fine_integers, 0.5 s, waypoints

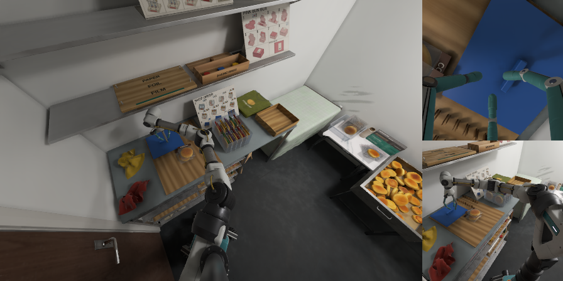R 602 -539 93, -3 2 -100, 80 -60 -3, 40, tips 0 -27 200, 23 13 199, -23 13 200. Base. Head -68 56. Camera 19 -78 1054, 20 -51 -84, -93 -37 0
60227,-53877,9276,-27797,-13927,183,4014,0,-2652,19993,2323,1319,19945,-2271,1303,19961,0,0,0,-11903,9821

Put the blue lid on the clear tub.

64926,-54939,8557,-28183,-13860,92,4047,0,-2711,19925,2391,1395,19914,-2299,1338,19929,11,7,-1,-11881,9825
